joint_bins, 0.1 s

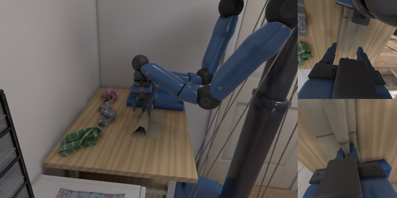R joints -14 4 96 0 -100 -66, 452 -120 30, 0 1 -100, 98 -18 0, 18. L joints -28 20 90 2 -115 -70, 479 -1 122, -9 1 -100, -99 14 9, 66. Torso joints 780. Base. Camera 480 828 583, -3 -90 -44, -100 0 6

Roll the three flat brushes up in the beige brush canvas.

128 128 127 128 128 128 42 128 128 128 128 128 128 180 128 128 128 128
